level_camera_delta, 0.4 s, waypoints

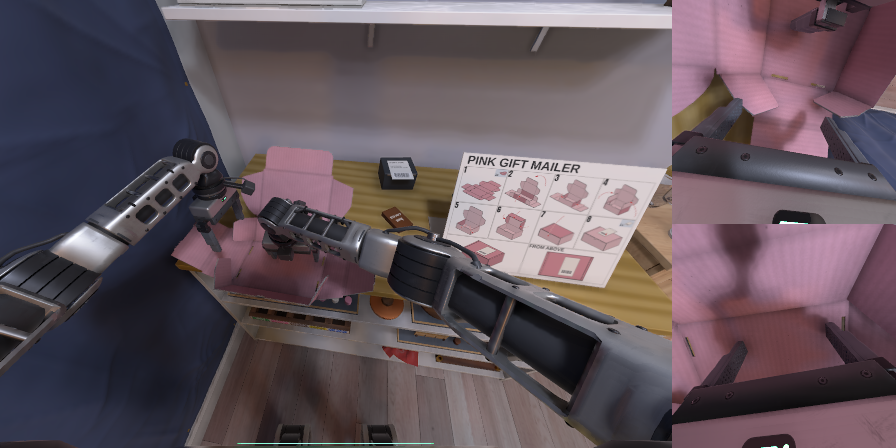R -115 529 358, 2 98 20, 100 0 -9, 110. L -283 449 385, -2 100 -8, -17 -8 -98, 110. Base. Head 0 48. Camera 1345, 0 74 67, 100 0 0

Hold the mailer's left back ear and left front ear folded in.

R503514499499501500501 L507507466497501500500 B500500500 E500500
